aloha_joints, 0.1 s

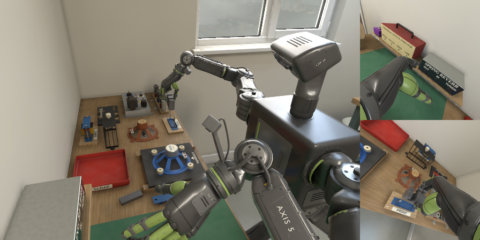R joints 93 117 -75 98 96 -78 -14, 252 -623 182, -12 -2 -99, 99 -10 -11, 23, tips 14 29 124, 24 66 125, 5 67 125, -10 43 56, -22 42 51. L joints 81 49 -51 132 42 -102 133, 498 170 323, 66 -51 -56, -61 -79 1, 96, tips 15 12 123, 21 -106 124, 4 -106 125, -13 -107 122, -28 -104 102. Torso joints 324. Base. Camera 529 489 698, -25 -84 -49, -96 28 2
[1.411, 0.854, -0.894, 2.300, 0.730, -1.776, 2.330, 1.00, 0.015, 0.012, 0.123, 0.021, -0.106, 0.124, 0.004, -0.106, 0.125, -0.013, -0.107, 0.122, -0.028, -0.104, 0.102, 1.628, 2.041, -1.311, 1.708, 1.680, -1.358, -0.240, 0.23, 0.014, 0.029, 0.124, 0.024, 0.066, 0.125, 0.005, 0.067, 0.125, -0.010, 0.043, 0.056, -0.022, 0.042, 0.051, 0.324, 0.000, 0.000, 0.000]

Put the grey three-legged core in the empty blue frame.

[1.409, 0.858, -0.892, 2.302, 0.732, -1.774, 2.329, 1.00, 0.015, 0.012, 0.123, 0.021, -0.106, 0.124, 0.004, -0.106, 0.125, -0.013, -0.107, 0.122, -0.028, -0.104, 0.102, 1.612, 2.018, -1.352, 1.585, 1.744, -1.399, -0.430, 0.08, 0.017, 0.061, 0.109, 0.022, 0.049, 0.119, 0.005, 0.048, 0.116, -0.010, 0.043, 0.055, -0.021, 0.041, 0.052, 0.324, 0.000, 0.000, 0.000]
